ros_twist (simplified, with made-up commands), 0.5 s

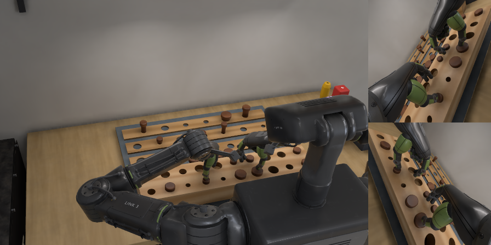R 403 -66 107, 4 2 -100, 83 56 4, 42, tips 14 19 124, 23 75 125, 7 76 125, -10 40 66, -22 39 59. L 404 76 108, 4 -2 -100, -82 56 -5, 42, tips 15 -19 125, 24 -75 125, 6 -75 125, -10 -40 66, -22 -39 59. Base. Camera -486 434 1035, 75 -23 -61, -27 -96 3

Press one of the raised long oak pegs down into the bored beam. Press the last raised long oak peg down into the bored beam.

right_twist: {linear: {x: 0.078, y: 0.023, z: 0.099}, angular: {x: 0.00, y: 0.00, z: 0.00}}
right_gripper: {position: 0.049}
right_thumb: {thumb_x: 0.001, thumb_y: -0.005, thumb_z: 0.000}
right_index: {index_x: 0.000, index_y: 0.003, index_z: 0.000}
right_middle: {middle_x: 0.000, middle_y: 0.005, middle_z: 0.000}
right_ring: {ring_x: 0.000, ring_y: 0.000, ring_z: 0.000}
right_little: {little_x: 0.000, little_y: 0.000, little_z: 0.000}
left_twist: {linear: {x: 0.109, y: 0.040, z: 0.033}, angular: {x: 0.00, y: 0.01, z: 0.05}}
left_gripper: {position: 0.037}
left_thumb: {thumb_x: 0.002, thumb_y: -0.006, thumb_z: -0.001}
left_index: {index_x: 0.000, index_y: 0.006, index_z: 0.000}
left_middle: {middle_x: 0.002, middle_y: 0.002, middle_z: 0.000}
left_ring: {ring_x: 0.000, ring_y: 0.000, ring_z: 0.002}
left_little: {little_x: 0.000, little_y: 0.000, little_z: 0.002}
cmd_vel: {linear: {x: 0.000, y: 0.000}, angular: {z: 0.000}}
